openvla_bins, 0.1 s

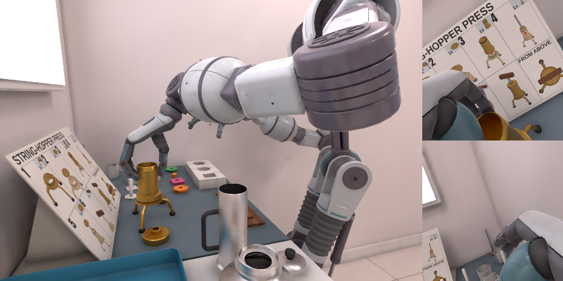R -27 -50 1120, -49 65 -58, -87 -36 33, 119, tips 21 -14 152, 30 130 154, 6 130 155. L -183 89 724, 2 98 18, 95 -7 31, 48, tips 21 -21 153, 30 -92 154, 6 -88 154. Base. Camera 1192, -1 -98 -19

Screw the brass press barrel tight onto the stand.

128 128 128 128 128 128 255 128 128 128 128 128 128 128 128 128 128 128 128 128 160 134 70 128 128 128 128 128 128 128 128 128 128 128 128
